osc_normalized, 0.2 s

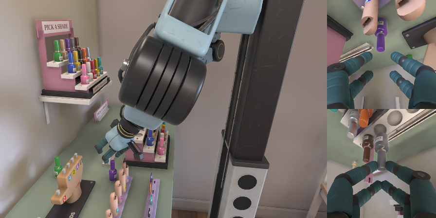R 264 -155 212, 46 -38 -80, 63 77 0, 9, tips 19 -12 130, 19 13 131, -19 6 128, -19 -6 128. L 326 76 100, 49 -33 -81, 56 83 0, 28, tips 19 22 131, 19 -22 131, -19 -22 131, -19 23 131. Base. Camera 127 686 511, 5 -93 -37, -100 -8 6

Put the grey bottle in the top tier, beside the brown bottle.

[0.000, -0.001, -0.009, 0.000, 0.000, 0.000, 1.00, 0.000, 0.000, 0.000, 0.000, 0.000, 0.000, 0.000, 0.000, 0.000, 0.000, 0.000, 0.000, 0.000, 0.000, 0.000, 0.000, 0.000, 0.000, 0.50, 0.000, 0.000, 0.000, 0.000, 0.000, 0.000, 0.000, 0.000, 0.000, 0.000, 0.000, 0.000, 0.000, 0.000, 0.000]
